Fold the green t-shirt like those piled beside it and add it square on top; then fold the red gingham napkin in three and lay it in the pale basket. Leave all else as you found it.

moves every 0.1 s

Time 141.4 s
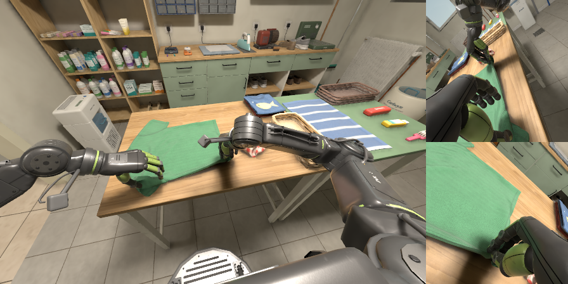C545 R516605339501600494480506598000t515550620i525554626m503555626r488548622l472549609e594578317 L454601312521597508409523465055t515488625i521418626m504418626r487418622l473415609e373570246 E488545

L504504500501512497500l500498500
L503504500501509498500
L502505499500506498500
L501507499500504499500
L501511499
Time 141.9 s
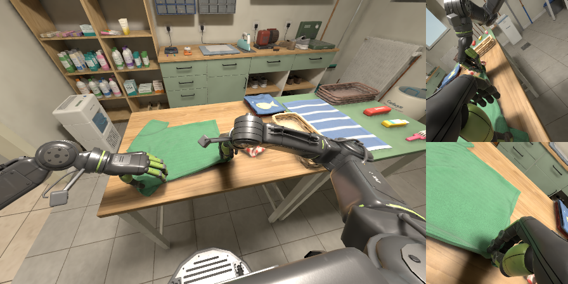C545 R516605339501600494480506598000t515550620i525554626m503555626r488548622l472549609e594578316 L456604313527596506406527480060t515490625i521416625m504415626r487415622l473413609e374572249 E488545

L501514499
L501513499
L500510499
L500505499
hold
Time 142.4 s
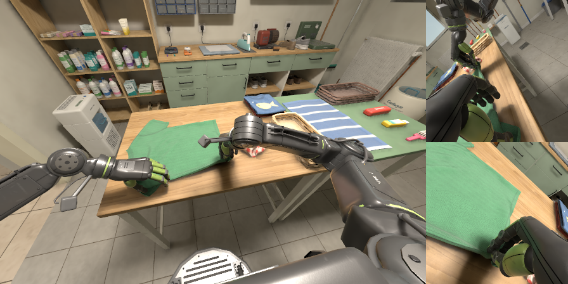C545 R516605339501600494480506598000t515550620i525554626m503555626r488548622l472549609e594578316 L456611312527596505406527480060t515490625i521416625m504415626r487415622l473413609e375574248 E488545

hold
L501500500
L501502500
L500503499
L500503499
L500503499
